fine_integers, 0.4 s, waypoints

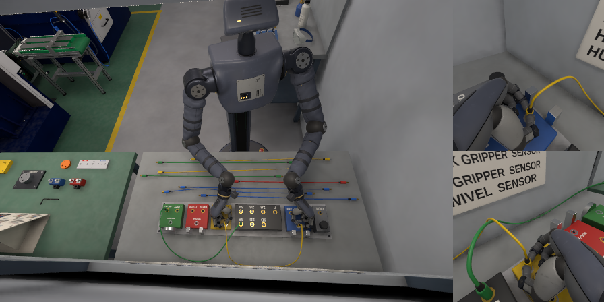R 582 -257 51, 63 19 -75, 33 -95 3, 2, tips 19 34 107, 18 57 108, 6 45 63, -10 44 56, -22 42 51. L 675 68 58, 51 -41 -76, -66 -75 -3, 2, tips 20 -35 107, 18 -57 109, 7 -46 63, -10 -43 55, -22 -42 51. Base. Camera 760 -217 1053, -49 5 -87, 24 97 -8
58162,-25720,5146,-28208,-4889,-10642,192,1934,3435,10662,1844,5707,10843,636,4546,6280,-1048,4370,5551,-2200,4194,5078,67490,6844,5807,25732,-9831,9774,175,1962,-3471,10675,1839,-5731,10872,679,-4560,6281,-1014,-4284,5543,-2238,-4238,5077,0,0,0

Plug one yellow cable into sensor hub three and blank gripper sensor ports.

58104,-25690,5226,-28184,-4896,-10706,30,2049,5883,9011,2453,3358,8996,636,4546,6180,-1063,4394,5508,-2210,4178,5104,67424,6770,5851,25682,-9846,9829,0,2161,-5914,8930,2426,-3431,9026,679,-4560,6181,-1013,-4400,5534,-2143,-4238,5064,11,0,-1
